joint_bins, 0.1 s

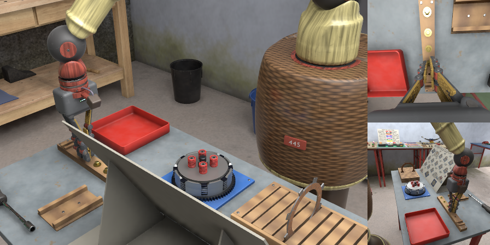R joints 38 38 29 71 0 41 63, 557 -405 39, -1 0 -100, 99 -17 -1, 6. Torso joints 271. Camera 1154 331 620, -71 -51 -49, -57 82 -3

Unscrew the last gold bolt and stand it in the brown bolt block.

128 128 128 128 127 127 129 43 128
